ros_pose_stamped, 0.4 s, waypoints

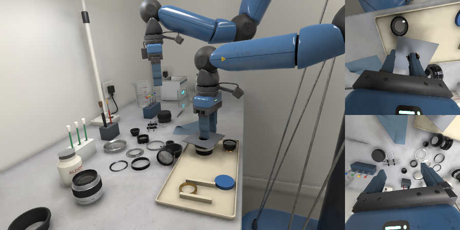R 549 -198 215, 0 0 -100, 0 100 0, 94. L 402 -46 62, 0 0 -100, 67 74 0, 38. Base. Camera 544 517 330, -5 -94 -33, -99 8 -7
right_pose: {position: {x: 0.5494, y: -0.1985, z: 0.2153}, orientation: {x: 0.000, y: -1.000, z: 0.000, w: 0.000}}
right_gripper: {position: 0.0940}
left_pose: {position: {x: 0.4021, y: -0.0459, z: 0.0618}, orientation: {x: -0.360, y: -0.933, z: 0.000, w: 0.001}}
left_gripper: {position: 0.0382}
base: {forward: 0.0000, left: 0.0000, turn_left: 0.000}

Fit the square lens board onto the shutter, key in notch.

right_pose: {position: {x: 0.5493, y: -0.1984, z: 0.2154}, orientation: {x: 0.000, y: -1.000, z: 0.000, w: 0.000}}
left_pose: {position: {x: 0.4016, y: -0.0464, z: 0.0590}, orientation: {x: -0.360, y: -0.933, z: 0.000, w: 0.001}}
left_gripper: {position: 0.0532}
